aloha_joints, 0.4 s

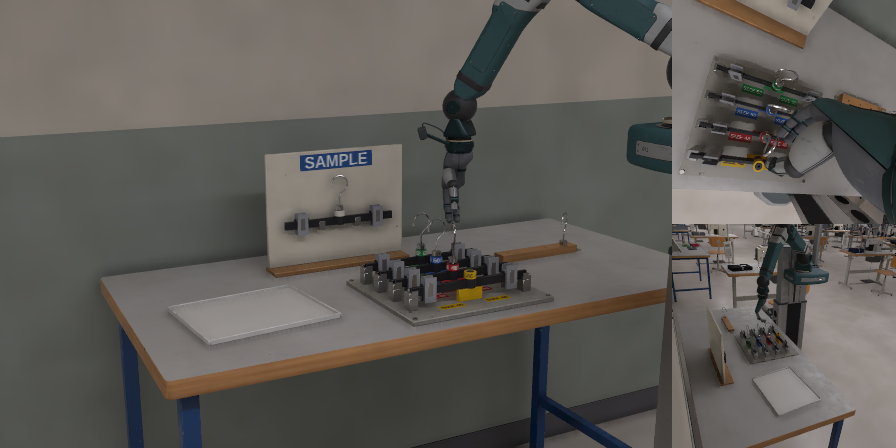R joints 58 47 102 31 60, 346 -389 192, 28 54 -80, -38 -70 -60, 36, tips 15 21 124, 21 72 125, 4 72 125. Torso joints 817. Base. Camera 1334 1128 593, -41 -88 -23, -91 42 -1
[1.012, 0.825, 1.786, 0.537, 1.046, 0.37, 0.015, 0.021, 0.124, 0.021, 0.072, 0.125, 0.004, 0.072, 0.125, 0.817, 0.000, 0.000, 0.000]

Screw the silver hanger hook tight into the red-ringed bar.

[0.964, 0.880, 1.662, 0.600, 0.172, 0.37, 0.015, 0.021, 0.125, 0.022, 0.073, 0.125, 0.004, 0.072, 0.125, 0.817, 0.000, 0.000, 0.000]
